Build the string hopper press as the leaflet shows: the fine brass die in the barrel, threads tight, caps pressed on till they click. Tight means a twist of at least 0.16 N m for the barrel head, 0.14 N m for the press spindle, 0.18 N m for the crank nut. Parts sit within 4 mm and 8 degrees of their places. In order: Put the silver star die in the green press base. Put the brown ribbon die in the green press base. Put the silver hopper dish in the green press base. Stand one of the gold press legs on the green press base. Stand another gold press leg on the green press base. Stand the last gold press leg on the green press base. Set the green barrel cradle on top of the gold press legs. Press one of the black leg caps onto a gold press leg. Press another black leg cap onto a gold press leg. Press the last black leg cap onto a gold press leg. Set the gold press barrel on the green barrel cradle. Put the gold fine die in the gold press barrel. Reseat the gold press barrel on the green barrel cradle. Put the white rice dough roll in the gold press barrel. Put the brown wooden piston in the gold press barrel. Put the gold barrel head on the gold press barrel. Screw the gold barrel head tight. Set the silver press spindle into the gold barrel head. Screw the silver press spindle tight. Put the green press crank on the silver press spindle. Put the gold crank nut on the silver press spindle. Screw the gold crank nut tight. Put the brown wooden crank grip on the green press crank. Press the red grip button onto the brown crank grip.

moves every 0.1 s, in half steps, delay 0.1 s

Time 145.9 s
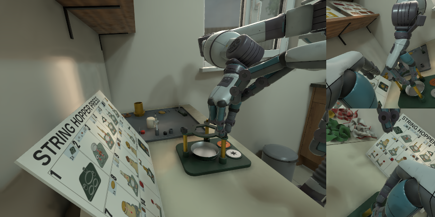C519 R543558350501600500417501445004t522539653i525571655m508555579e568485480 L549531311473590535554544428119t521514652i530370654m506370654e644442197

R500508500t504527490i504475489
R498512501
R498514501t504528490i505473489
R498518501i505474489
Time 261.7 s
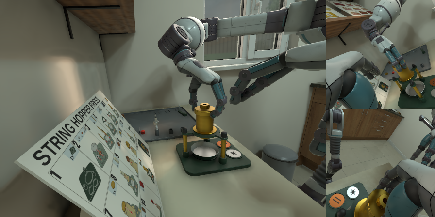C519 R532545365500600501553501415060t521518653i534599655m509598655e567463481 L549532311473590535554544429119t521514652i530370654m506370654e644442197

R501500502498582501500
R500498500498576501500e533440535
R502500499497568503500
R502498499497558503500e517428501
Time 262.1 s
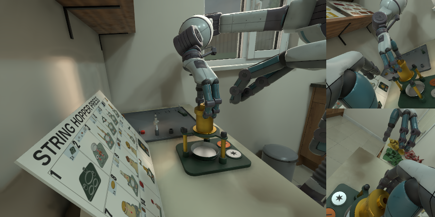C519 R532545365501600502499502400060t521517653i534598655m509597654e574452488 L549532311473590535554544429119t521514652i530370654m506370654e644442197

R503498500498550501500
R502498499498546501500e509462498
R502498499498544501500e508496509
R501500502498544501500
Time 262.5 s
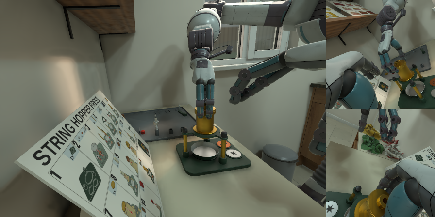C519 R533545364500600501464501407060t521517653i534597655m509597654e576444487 L549532310473590535554544429119t521514652i530370654m506370654e644442197

R501500502500548500500
R503500500500556500500
R502500499500564503500e490534498
R502500499500572503500
